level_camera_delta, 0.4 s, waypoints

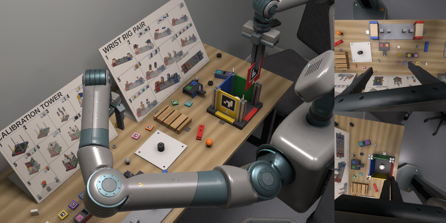R 317 990 1217, 0 100 0, 78 0 -63, 4. L -222 1017 870, 0 100 0, -51 0 -86, 128. Base. Camera 1275, -2 71 70, 100 3 0

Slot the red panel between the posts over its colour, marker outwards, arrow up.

R500536499499499500496 L500500500500500500500 B500500500
